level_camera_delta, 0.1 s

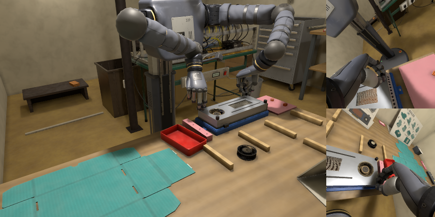R 128 394 845, -1 100 0, 4 0 -100, 5, tips 15 36 124, 24 57 125, 6 54 125, -10 40 61, -21 40 55. L 349 393 974, 1 100 0, 65 -1 -76, 4, tips 14 -34 124, 24 -53 125, 6 -54 125, -10 -40 61, -21 -39 55. Base. Camera 468, -2 43 90, 100 4 0

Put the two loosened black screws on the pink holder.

R500500500501448499495t501511496i499495498m500496498r500500498l500500498 L500500501500448500496t502487496i499504499m500506497r500499498l500500498 B500500500
